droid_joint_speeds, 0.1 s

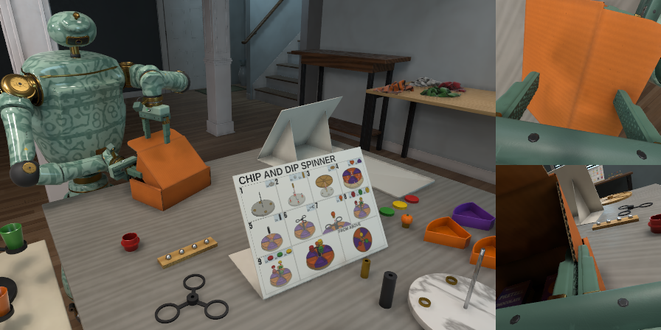R joints 49 26 -90 110 -15 -112 135, 512 -89 106, 100 -10 0, -10 -99 -8, 2. L joints 98 8 -77 79 130 -127 25, 519 -3 221, 0 0 -100, -100 2 0, 91. Torso joints 272. Base. Camera 1459 -819 617, -51 77 -39, 83 55 -1

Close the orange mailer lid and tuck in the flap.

[-0.01, 0.00, 0.00, 0.01, 0.00, -0.01, 0.00, 1.00, -0.23, -0.02, -0.04, -0.01, -0.30, 0.13, -0.11, 0.32, 0.000, 0.000, 0.000, 0.00]
